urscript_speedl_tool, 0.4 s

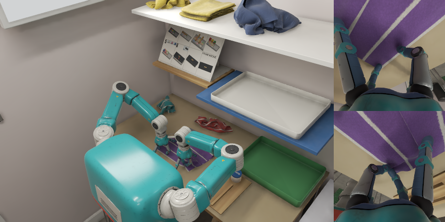R 6 1127 1032, 0 100 0, 68 0 -73, 0, tips 0 -6 121, 83 0 119, 0 4 120, -85 0 117. L -117 1140 1158, 0 100 0, 68 0 -73, 52, tips 0 30 124, 96 0 109, 0 -35 123, -94 0 110. Base. Camera 1153, -5 59 80, 100 8 0

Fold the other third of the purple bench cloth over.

speedl(in_tool([0.000, 0.000, 0.000, 0.00, 0.00, 0.00]), a=5) # right
rq_move(255) # right
set_thumb([0.000, 0.000, 0.000]) # right
set_index([0.000, 0.000, 0.000]) # right
set_middle([0.000, 0.000, 0.000]) # right
set_ring([0.000, 0.000, 0.000]) # right
speedl(in_tool([0.000, 0.000, 0.000, 0.00, 0.00, 0.00]), a=5) # left
rq_move(250) # left
set_thumb([0.000, -0.041, -0.017]) # left
set_index([-0.023, 0.000, 0.019]) # left
set_middle([0.000, 0.056, -0.021]) # left
set_ring([0.021, 0.000, 0.016]) # left
set_base([0.000, 0.000, 0.000])
